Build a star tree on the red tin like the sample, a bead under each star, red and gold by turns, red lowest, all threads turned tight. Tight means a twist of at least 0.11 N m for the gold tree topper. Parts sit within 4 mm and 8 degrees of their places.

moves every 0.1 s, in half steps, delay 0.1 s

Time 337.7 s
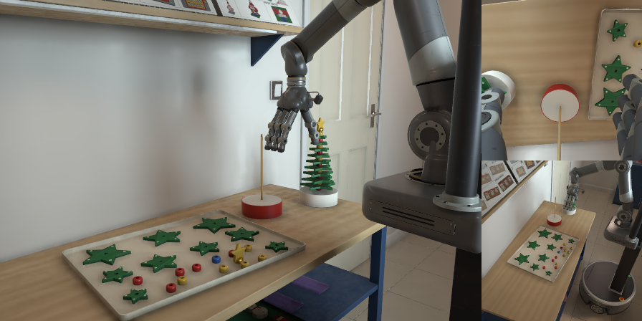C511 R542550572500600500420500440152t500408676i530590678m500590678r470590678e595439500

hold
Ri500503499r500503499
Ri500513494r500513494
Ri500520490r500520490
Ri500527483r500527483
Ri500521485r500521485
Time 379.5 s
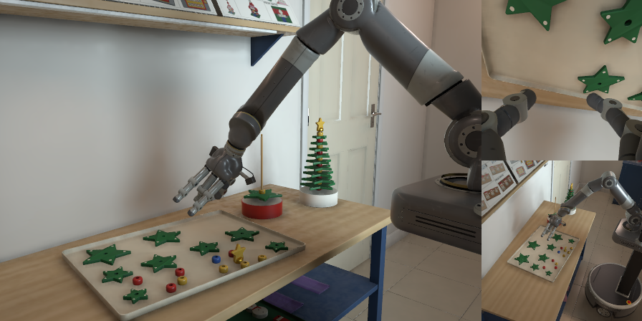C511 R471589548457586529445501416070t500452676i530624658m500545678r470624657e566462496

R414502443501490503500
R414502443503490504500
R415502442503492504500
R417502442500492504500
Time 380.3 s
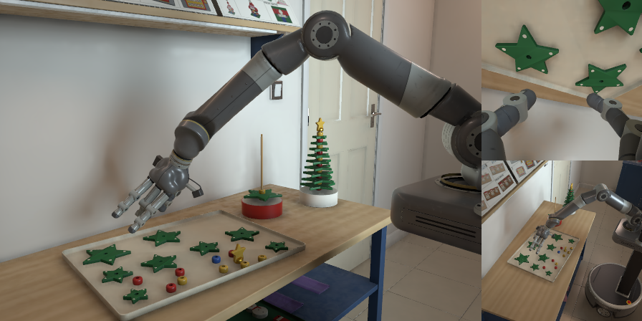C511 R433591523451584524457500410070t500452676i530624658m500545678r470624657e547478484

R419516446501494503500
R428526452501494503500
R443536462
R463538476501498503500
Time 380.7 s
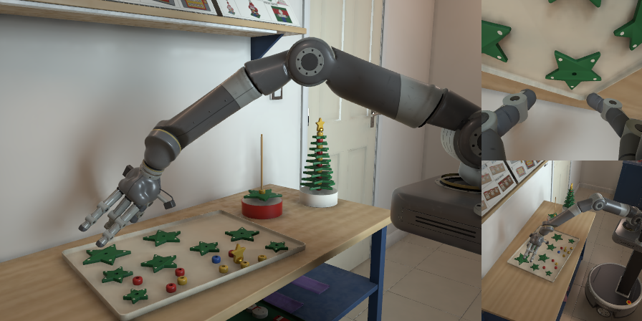C511 R416596512450584522460500408070t500452676i530624658m500545678r470624657e538492480

R483536490
R496528498
R502514501
hold
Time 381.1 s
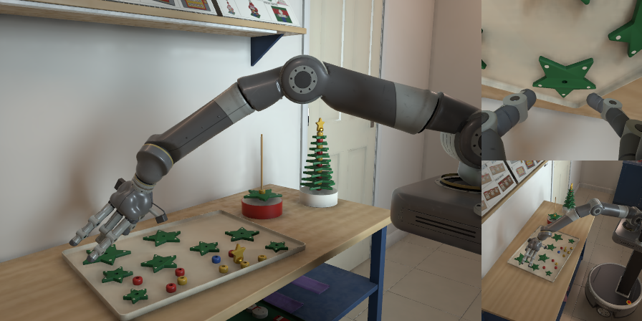C511 R412603510449583522461500408070t500452676i530624658m500545678r470624657e534501478

hold
hold
R494518499500498500500t500504500m500496500
R489534499t500505500m500495500
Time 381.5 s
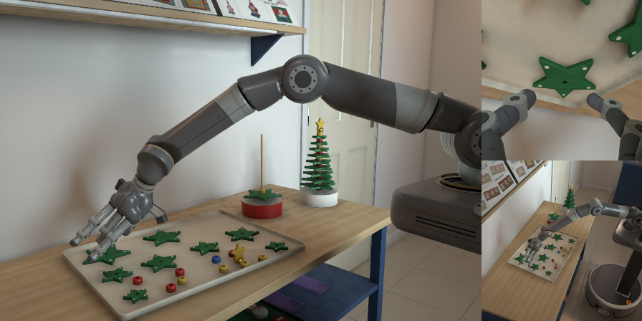C511 R412604510448583522461500408070t500452676i530624658m500545678r470624657e534500478

R489538499500498500500t500505500m500495500
R491528500t500505500m500495500
R496520500t500505500m500495500
R500516500t500505500m500495500
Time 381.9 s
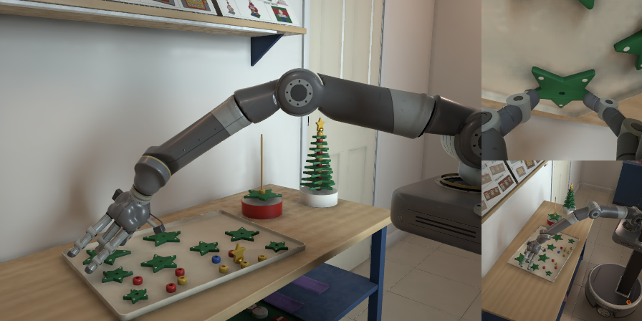C511 R410611510448583521462500407058t500458676i530624658m500539678r470624657e532508479

R500510500t500505500m500494500
Rt500505500m500494500
R500502500t500505500m500494500
Rt500505500m500499500
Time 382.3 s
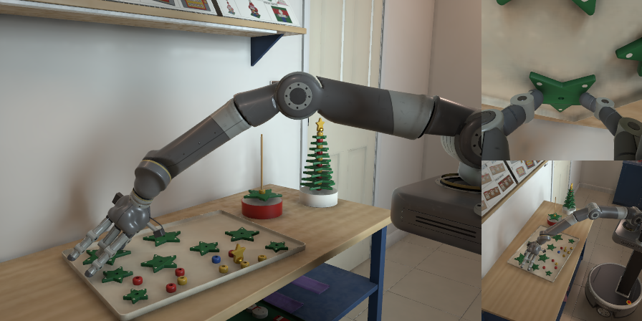C511 R409613509448583521462500407048t500463676i530624658m500535679r470624657e531509479

Rt500505500
Rt500505500
Rt500505500
Rt500505500
Rt500510497i500499501m500483496r500497502
Rt500519493i500496504m500468489r500493506
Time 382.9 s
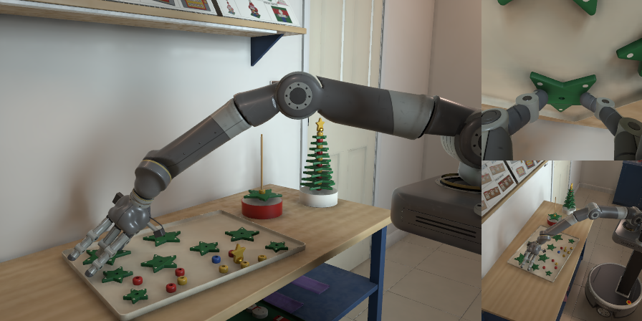C511 R410613510448583521462500407043t500469676i530624658m500536679r470624657e531509479

Rt500528488i500492507m500455481r500492506
Ri500491507r500492506
Ri500492506r500492506
Ri500492506r500492505
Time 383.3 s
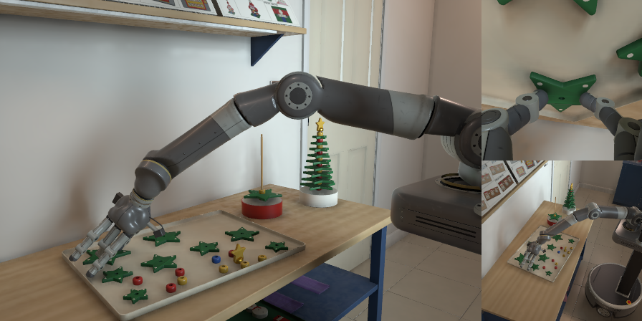C511 R410613510448583521462500407043t500469676i530615665m500535679r470615664e531509479

R500500500i500492505r500492505
R500484500r500492505
R504464502r500492505
R513440511i500494503r500492504
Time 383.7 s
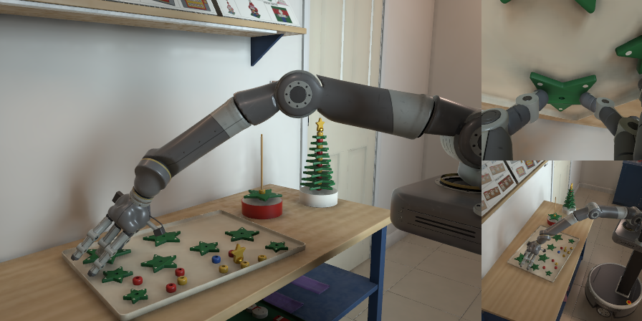C511 R410611510448583521462500407043t500469676i530606671m500535679r470605671e532508479

R527428522i500493504r500491504
R543424536
R555426546498502499500i500495502r500496502
R563432550498504499500
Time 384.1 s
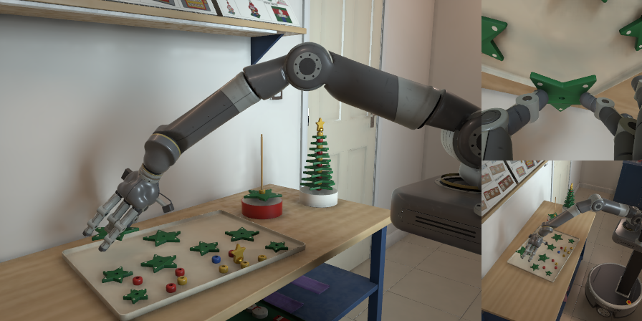C511 R417595515448583522462500407043t500469676i530600675m500535679r470596675e537494482

R565436553501506498500e546426515
R567440554501506498500i500497501e549432514
R569440555498506499500e552436521
R572444559498506499500
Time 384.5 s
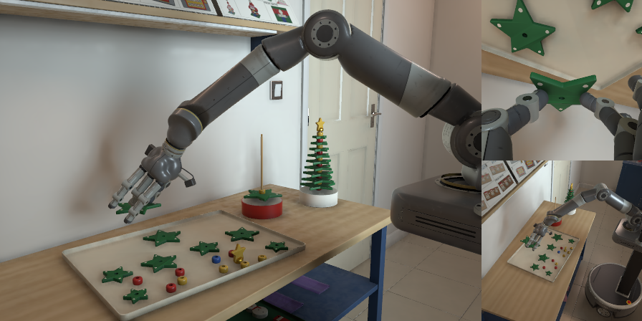C511 R431582527449583524459500409043t500469676i530596676m500535679r470595676e548477486

R571444561501506498500
R572446559501506498500
R572448559498508499500
R572448559498508499500
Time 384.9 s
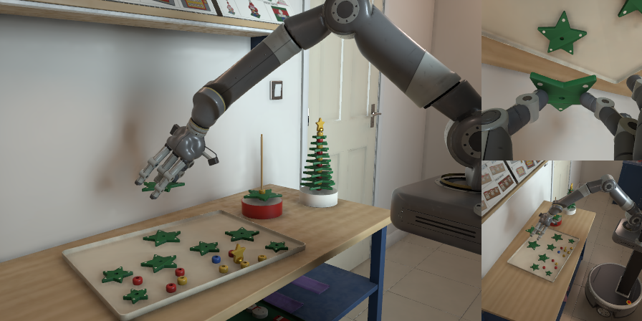C511 R447570540450583526454500411043t500469676i530595676m500535679r470594676e560465490

R571448561501508498500
R570448558501508498500
R572448559498508499500
R572448559498508499500
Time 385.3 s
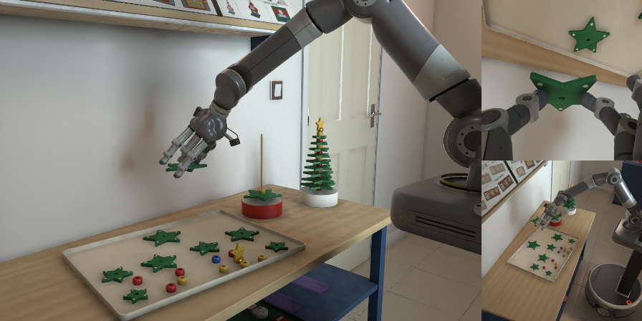C511 R463558552452583529449500414043t500469676i530595676m500535679r470594676e573456493

R572448559500508500500
R572448559500508500500
R572448559498506499500
R573452560499506497500
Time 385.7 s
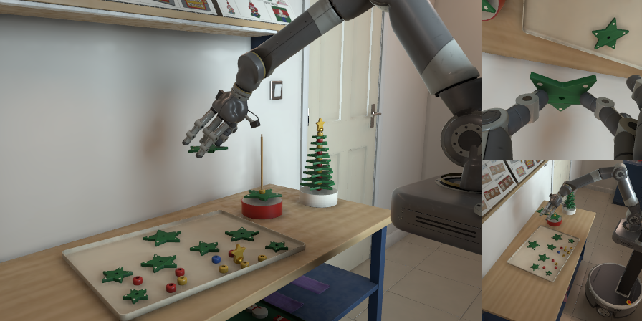C511 R479546565453583531444500417043t500469676i530595676m500535679r470594676e586449495

R572452559501508498500
R572454559500508500500
R573456561500506500500
R576460563500504500500
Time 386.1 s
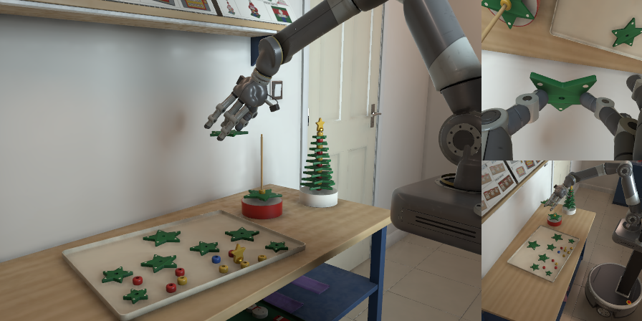C511 R495536578455583534440500420043t500469676i530594676m500535679r470594676e596445496

R574464562500504500500
R574474562500506500500e523496502
R572486559
R564496553
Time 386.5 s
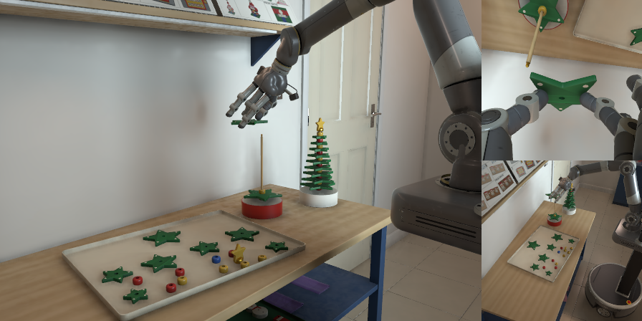C511 R512530592456583535438500422043t500469676i530594676m500535679r470594676e604443496

R553502543500502500500
R534512527
R517516515501502498500
R508512506
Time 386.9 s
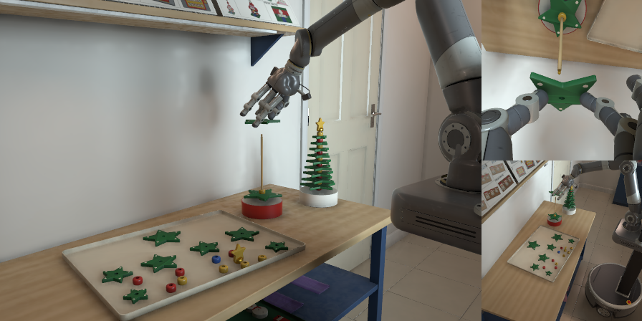C511 R522531600456583535437500422043t500469676i530594676m500535679r470594676e607444499

hold
hold
hold
R500514500
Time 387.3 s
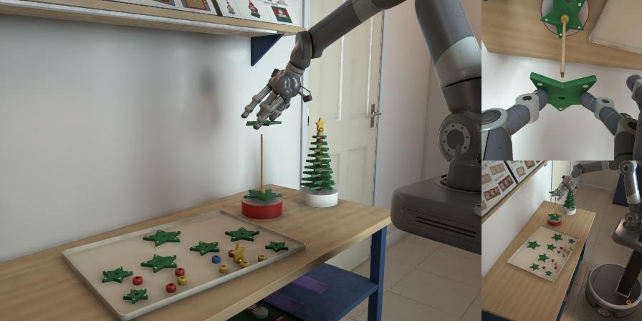C511 R522532600457583536437501423043t500469676i530594676m500535679r470594676e607444499

R499528502
R499534502
R500530500
R501522498
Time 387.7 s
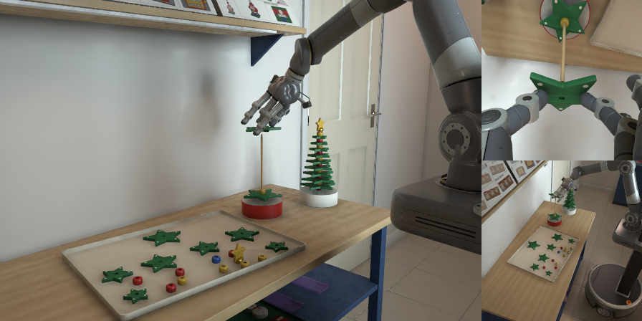C511 R522538601457583536437501423043t500469676i530594676m500535679r470594676e607445501

R501516498
R500514500
R500514500
R502514501
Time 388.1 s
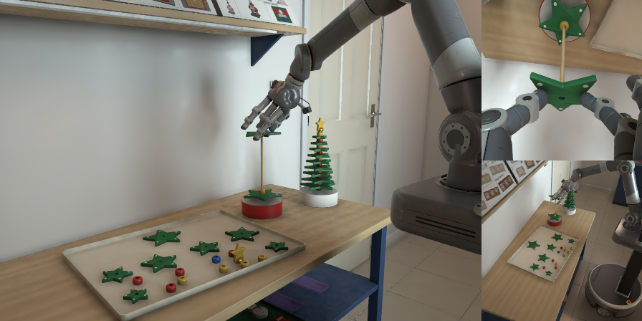C511 R522542601457583536437501423043t500469676i530594676m500535679r470594676e606446503

R502512501
R500508500
hold
hold
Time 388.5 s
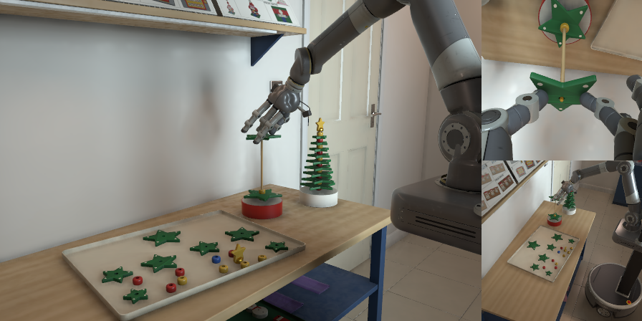C511 R522544601457583536437501423043t500469676i530594676m500535679r470594676e606446504

hold
R502520501
R502544501
R500568500
R500582500
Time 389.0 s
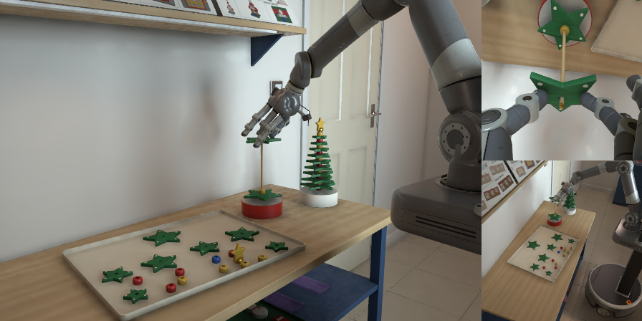C511 R522549601457583536437501423043t500469676i530594676m500535679r470594676e605447506

R501590498
R501594498
R500594500
R500590500
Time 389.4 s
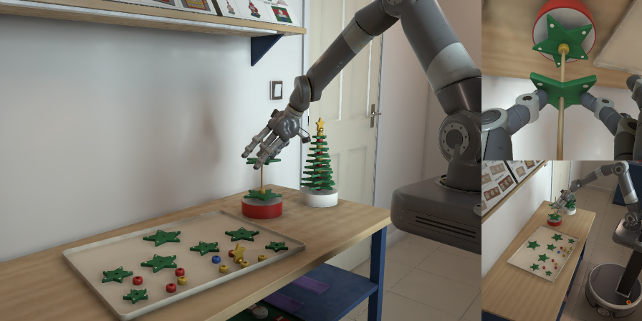C511 R522568601457583536437500423043t500469676i530594676m500535679r470594676e603453514

R501580498
R501566498
R501550498
R500534500
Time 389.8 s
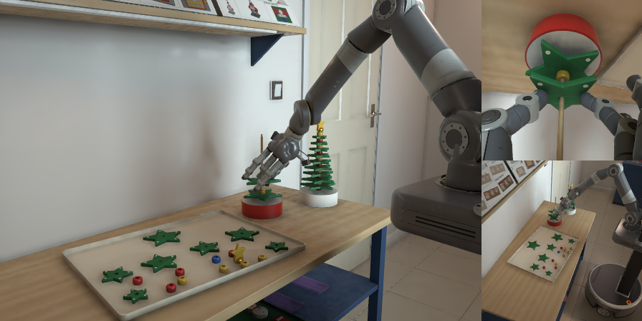C511 R522586601457583536437501423043t500469676i530594676m500535679r470594676e600460524

R500516500
hold
hold
Rt500527489i500501500m500456481
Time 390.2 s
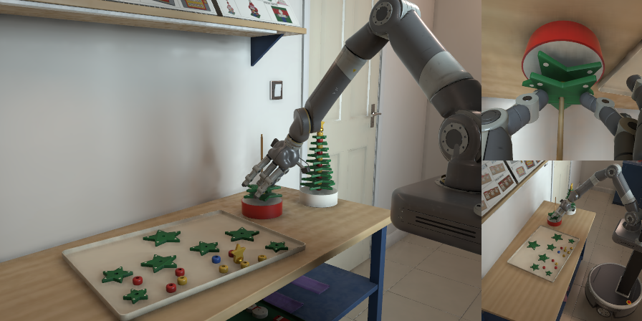C511 R522591601457583536437501423043t500469676i530595676m500535679r470594676e600463526

R500502500t500518493i500508496m500467488r500508496
Rt500501498i500517491m500489496r500520489
Rt500488500i500525484m500505499r500523486
Rt500486500m500508500r500519487
Rt500487500i500513490m500510500r500512491
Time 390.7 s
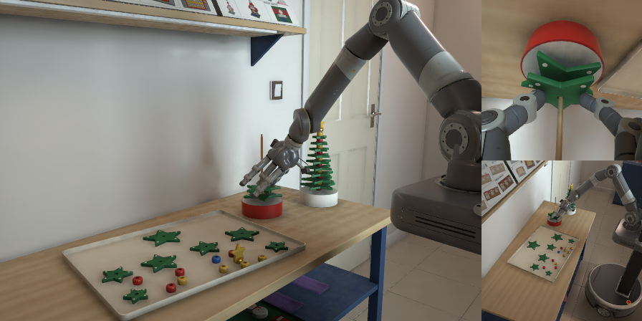C511 R522591601457583536437501423048t500464676i530615664m500535677r470615665e600463526

Rt500494500m500505500r500507494
Rm500501500
R501496498t500504500m500496500
R508480493t500505500i500501499m500495500r500501499
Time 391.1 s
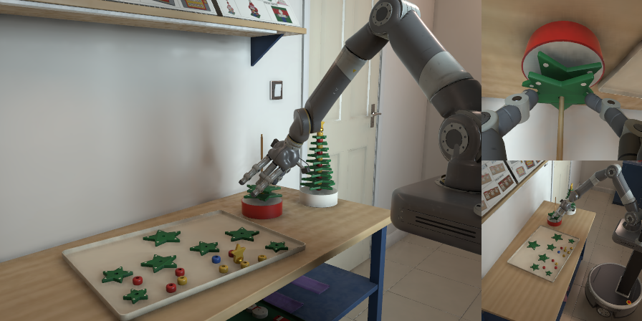C511 R522591601457583536437501423063t500455676i530624658m500542678r470624657e600463526

R519466484t500505500
R541466466t500505500m500495500
R555476446498498499500t500503500
R532486424t500511498i500495504m500483497r500497503
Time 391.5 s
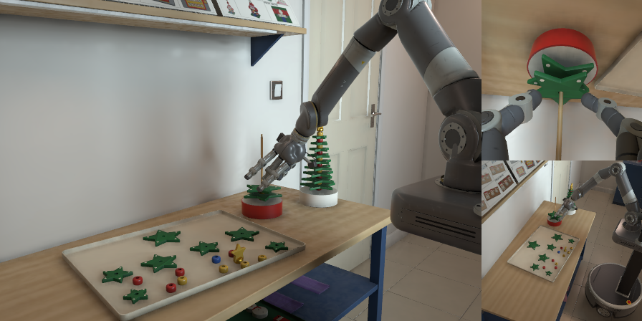C511 R529585595457583536437501423052t500461676i530625657m500537678r470624657e604458522

R498496406498498499500t500504499i500499500m500494499r500500501
R470502401496496498500t500500501i500501499m500503501r500501499
R456504406t500497501
R451506412499498497500m500505501r500501499
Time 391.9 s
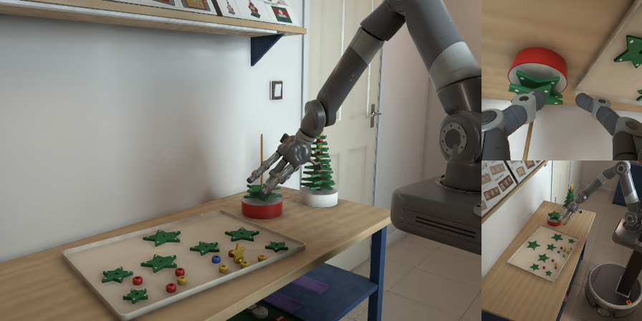C511 R527584575457584534439500421043t500465676i530624657m500531678r470624657e606451512

R448506415499496497500
R448504419
R450506427497498496500
R450506429497496496500
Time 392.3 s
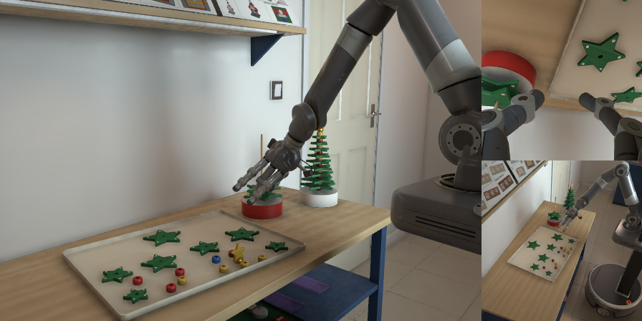C511 R516585557457584532440500420047t500464676i530625657m500534678r470625657e594448500

R447506430
R451504432499498497500
R449504431499496497500
R447506430
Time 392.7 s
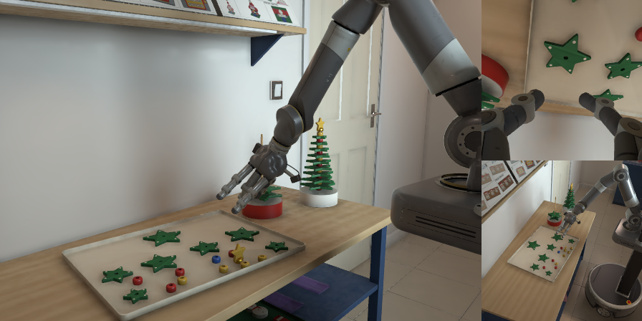C511 R504586542458586530442500419047t500464676i530625657m500534678r470625657e583448488

R447508430499498497500
R445506425499496497500
R442506421499496497500
R441508421498496499500
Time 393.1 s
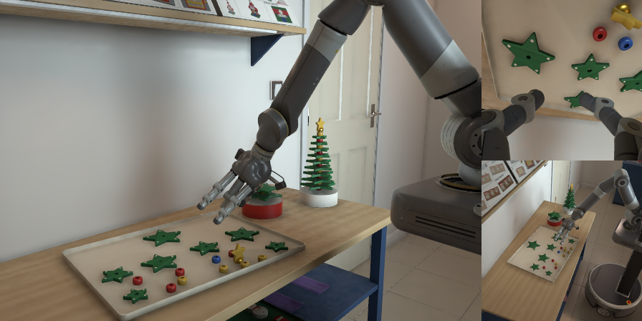C511 R492588525459587528444500417047t500464676i530625657m500534678r470625657e574450475

R438510417498496499500
R438510417
R438512417499498497500
R440514418499496497500
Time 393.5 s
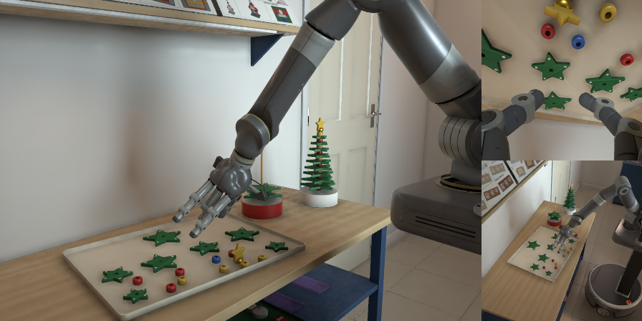C511 R478590507459587526446500416047t500464676i530625657m500534678r470625657e565455460

R441518421e467538429
R442524421500498500500e467544429
R448530428500498500500
R460538445500498500500
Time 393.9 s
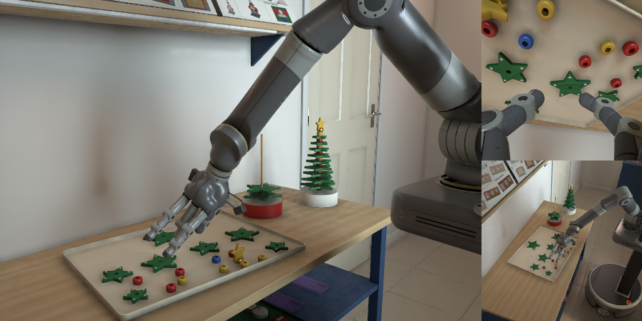C511 R465595489460588525447500415047t500464676i530625657m500534678r470625657e558464444

R474540466
R488540483
R496528494
R502512501
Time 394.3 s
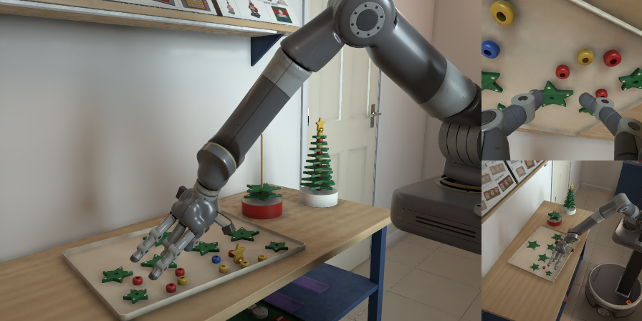C511 R460604483460588525448501415047t500464676i530625657m500534678r470625657e552472438

hold
hold
hold
R500518500t500505500m500495500
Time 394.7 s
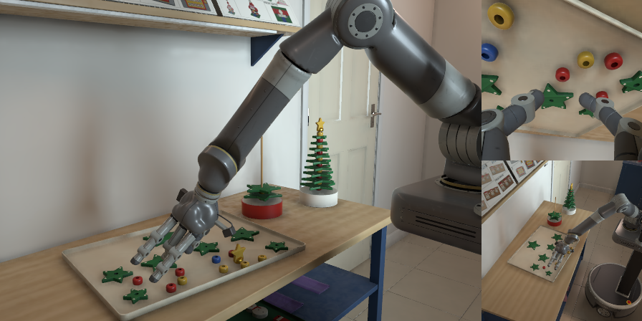C511 R460604483460588525448500415047t500464676i530625657m500534678r470625657e551473439

R500534500
R500538500t500505500m500495500
R500530500t500505500m500495500
R503522499t500505500m500495500
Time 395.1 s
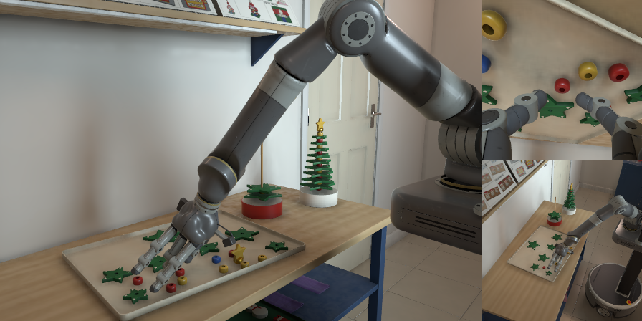C511 R460611483460588525448500415037t500468676i530625657m500529678r470625657e549476440

R502516501t500505500m500495500
R500508500t500505500m500495500
R500504500t500505500m500495500
Rt500505500m500495500
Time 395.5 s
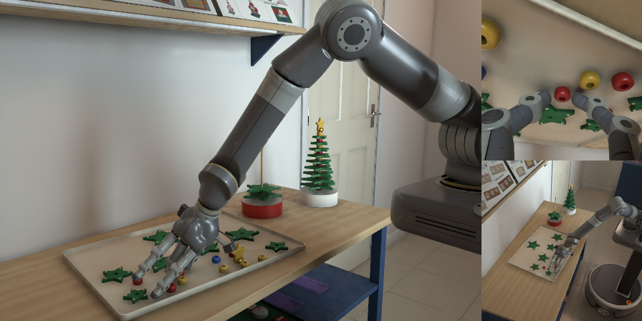C511 R460614483460588525448500415026t500474676i530625657m500523678r470625657e547478440

Rt500505500m500495500
Rt500505500m500495500
Rt500502500m500499500
Rt500504498i500499501m500495498r500498502
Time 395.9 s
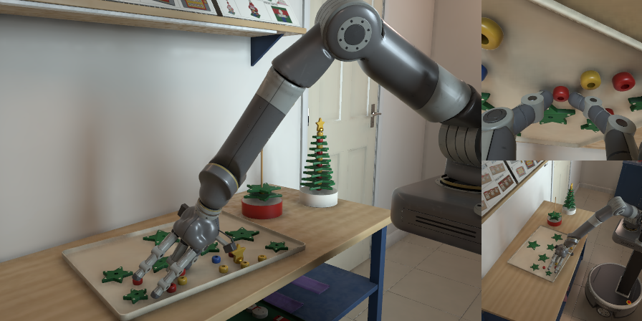C511 R460614483460588525448500415019t500476677i530625657m500519678r470625657e547478440

Rt500508497i500494505m500490496r500493506
Rt500511496i500493506m500486494r500493506
Ri500492506r500492506
R499500497i500492506r500492506
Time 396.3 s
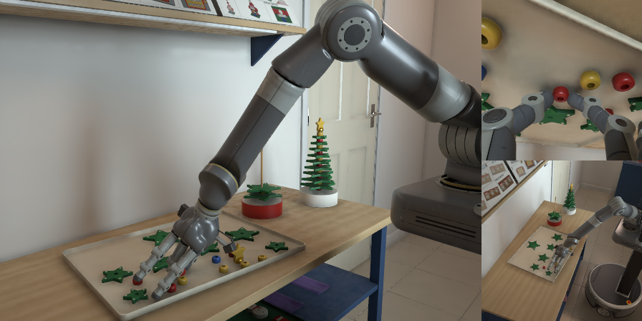C511 R460614483460588525448500415017t500477676i530619662m500517677r470619662e547478440

R499484497i500492506r500492506
R501464503t500509497i500492505m500489496r500492505
R507442517t500506498i500492505m500494498r500492505
R516430532t500505499i500492505m500495499r500492505
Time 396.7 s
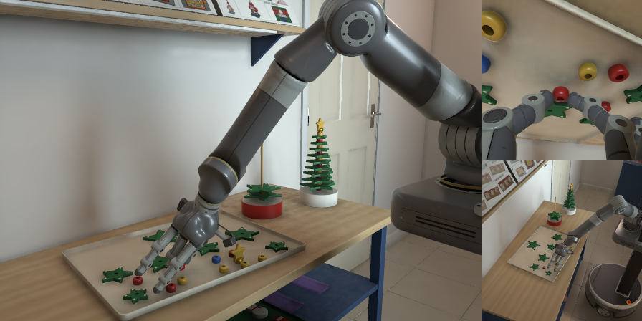C511 R460609483460588525448500415017t500477676i530609669m500517677r470608669e549476440

R522426551i500493504m500494498r500493504
R529426565498502499500t500506498i500493504m500492497r500494503e537450533
R534430572498504499500t500507498i500493503m500490497r500495502e539454534
R535436575501506498500t500508497i500495503m500488496r500495502e539456539
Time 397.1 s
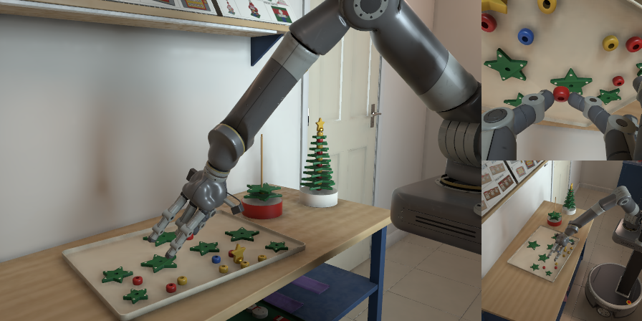C511 R466592495460588524447499415017t500477676i530600674m500518678r470600674e557464446

R535440579i500496502m500487495r500496502e536462540
R536442582500506500500t500509497m500486495
R537444580500506500500r500498501
R539444581501506498500t500508497m500488495
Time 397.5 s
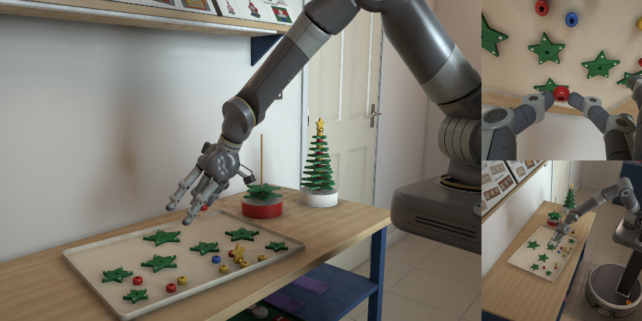C511 R474579513461588526444500417017t500478676i530596676m500518678r470596676e566455455

R539446581501506498500t500507497i500499500m500490496
R538446583500506500500t500508497m500488495
R538448583500508500500t500509497m500487495
R538446583500508500500m500486495
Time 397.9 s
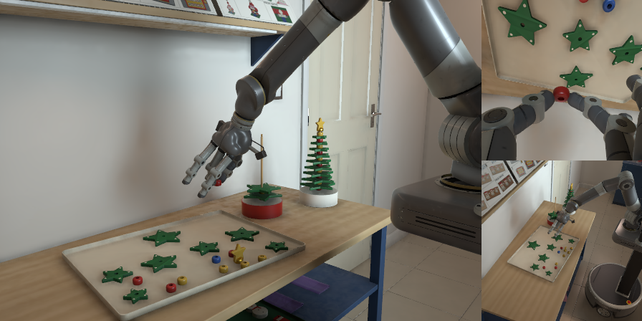C511 R483567531462588528441500420017t500478676i530594676m500518678r470595676e574449464

R536446582500506500500e523488522
R537446584500506500500t500508497m500487495e518490522
R538448583500508500500t500505498m500492497r500499500
R540450583501508498500t500504499i500502499m500494498r500502499
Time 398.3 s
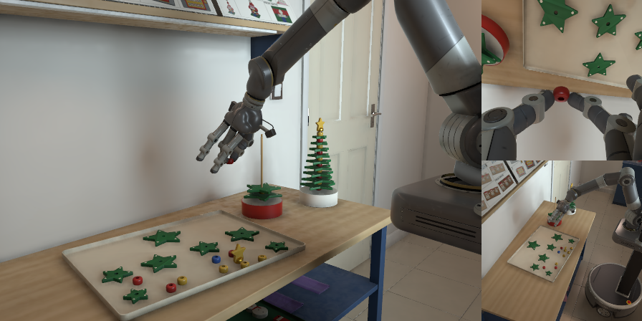C511 R491555549463588530437500423017t500478676i530594676m500518678r470595676e580446469

R538450583501506498500i500505498r500505498
R537450584500506500500i500505498m500493498
R539452585500506500500i500504498r500504498
R541456586500506500500i500503499m500494498
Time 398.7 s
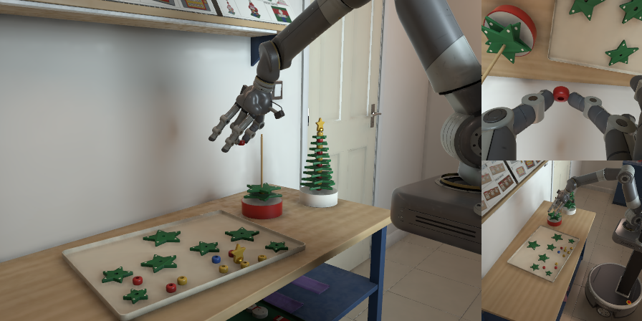C511 R500544568465588531433500426018t500477676i530599674m500518678r470599674e583445476

R541460586500506500500i500503499r500502499
R542464589r500502499e495510533
R542474589502504501500
R539486585502504501500
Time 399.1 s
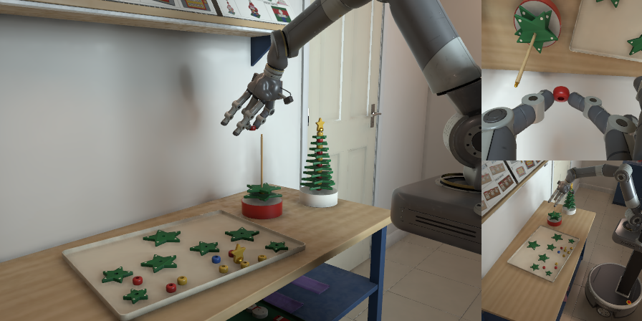C511 R510535587466588533431500428018t500477676i530602673m500518678r470601673e584446483

R533496574
R529504560500502500500
R519512540
R509516522
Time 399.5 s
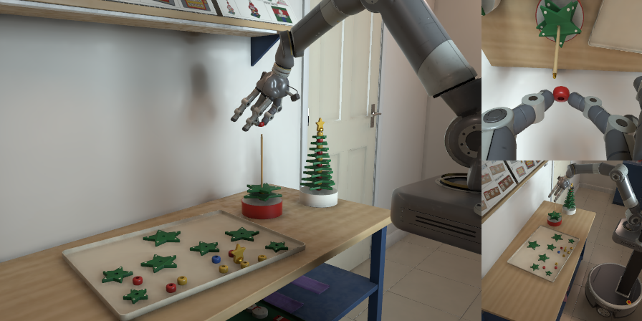C511 R517535602467588533429500429018t500477676i530602673m500518678r470602673e582450492

R505510509
hold
hold
hold
